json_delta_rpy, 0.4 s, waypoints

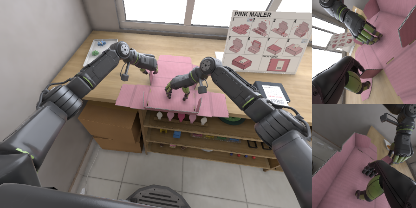R 563 -25 817, 1 0 -100, 10 99 0, 57, tips 15 10 124, 21 81 125, 4 82 125, -12 82 122, -27 84 109. L 676 123 856, 47 1 -88, -10 99 -4, 15, tips 15 -25 125, 15 -68 126, 6 -43 74, -10 -40 66, -21 -39 60. Base. Head 8 53. Camera 93 11 1369, 60 8 -80, 14 -99 0

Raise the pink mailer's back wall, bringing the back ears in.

{"right": {"position": {"x": -3.5, "y": -7.3, "z": -19.9}, "rotation": {"roll": -2.4, "pitch": 0.7, "yaw": -0.1}, "grip": 0.57, "thumb": {"thumb_x": 0.0, "thumb_y": 1.0, "thumb_z": 0.0}, "index": {"index_x": 0.7, "index_y": -3.5, "index_z": 0.9}, "middle": {"middle_x": 0.0, "middle_y": 0.0, "middle_z": 1.0}, "ring": {"ring_x": -0.1, "ring_y": 0.3, "ring_z": 0.0}, "little": {"little_x": 0.0, "little_y": -0.1, "little_z": 0.0}}, "left": {"position": {"x": 0.9, "y": -0.2, "z": -0.6}, "rotation": {"roll": 0.1, "pitch": 0.0, "yaw": 0.1}, "grip": 0.03, "thumb": {"thumb_x": 0.1, "thumb_y": -8.6, "thumb_z": 0.0}, "index": {"index_x": 1.1, "index_y": 9.6, "index_z": 0.2}, "middle": {"middle_x": -0.4, "middle_y": -0.1, "middle_z": 0.6}, "ring": {"ring_x": -0.1, "ring_y": 0.0, "ring_z": 0.1}, "little": {"little_x": -0.3, "little_y": -0.2, "little_z": -0.3}}, "head": {"pan": 0.1, "tilt": -0.1}}
